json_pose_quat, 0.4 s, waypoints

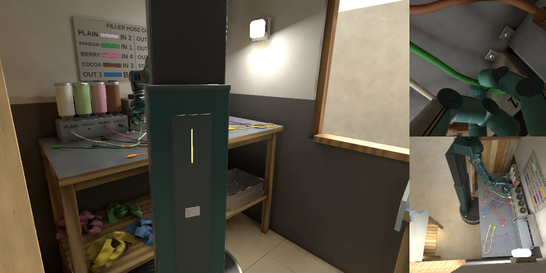R 478 115 48, 37 13 -92, 86 33 39, 17, tips 0 29 106, 8 5 152, -10 6 152. Base. Camera -789 169 298, 92 -31 -25, -32 -95 1
{"arm": {"position": [0.478, 0.115, 0.048], "rotation": [0.119, 0.554, 0.808, 0.160], "gripper": 0.017, "thumb": [0.000, 0.029, 0.106], "index": [0.008, 0.005, 0.152], "middle": [-0.010, 0.006, 0.152]}, "base": [0.000, 0.000, 0.000]}

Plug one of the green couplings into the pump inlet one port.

{"arm": {"position": [0.484, 0.117, 0.049], "rotation": [0.124, 0.550, 0.806, 0.182], "gripper": 0.015, "index": [-0.008, -0.005, 0.142], "middle": [0.008, -0.005, 0.142]}}
